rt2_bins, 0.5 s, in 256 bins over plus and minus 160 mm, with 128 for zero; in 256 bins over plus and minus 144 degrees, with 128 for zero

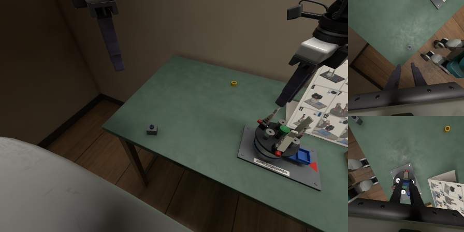R 564 -105 217, 0 -1 -100, 87 -50 0, 22. L 400 330 306, 0 0 -100, -61 -79 0, 36. Base. Camera 140 35 511, 59 29 -76, 44 -90 0

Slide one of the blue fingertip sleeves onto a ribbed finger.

0 128 129 122 128 128 128 255 128 128 128 128 128 128 184 128 128 128
